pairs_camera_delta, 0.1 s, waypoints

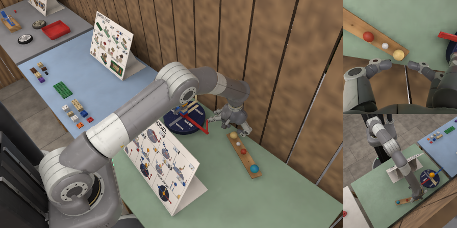R 297 74 1303, 14 60 79, -76 -45 48, 37, tips 0 -32 158, 30 125 157, 0 29 160, -30 125 157. Base. Camera 1881, -9 -66 -75

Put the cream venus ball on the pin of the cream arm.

position x=-1 y=+1 z=+2 rotation rx=+0.1 ry=+0.2 rz=-0.2 grip=-1 thumb thumb_x=+0 thumb_y=+0 thumb_z=+0 index index_x=+0 index_y=-1 index_z=+1 middle middle_x=+0 middle_y=+0 middle_z=+0 ring ring_x=+0 ring_y=+0 ring_z=+0 | base forward=+0 left=+0 turn_left=+0.0
